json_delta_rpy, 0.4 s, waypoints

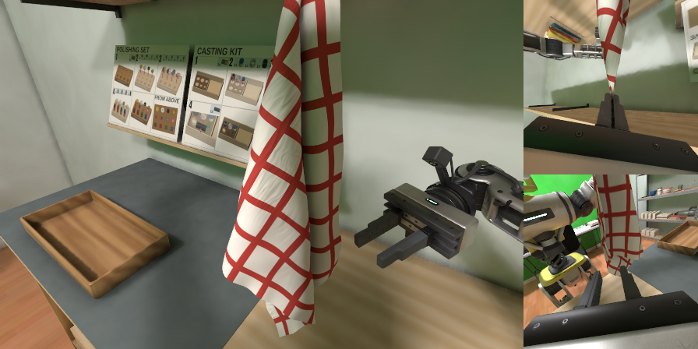R 435 4 1048, -72 65 -25, 67 74 0, 32. L 368 100 1364, 58 -64 -50, 80 56 22, 2. Base. Head 24 27. Camera 124 37 1301, 81 36 -46, 41 -91 0

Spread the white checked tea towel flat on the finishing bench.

{"right": {"position": {"x": -10.9, "y": 9.3, "z": -3.4}, "rotation": {"roll": 0.5, "pitch": 0.2, "yaw": 0.0}}, "left": {"position": {"x": 0.0, "y": 0.1, "z": 0.1}, "grip": 0.03}, "base": {"forward": -0.2, "left": 0.0, "turn_left": 0.0}}
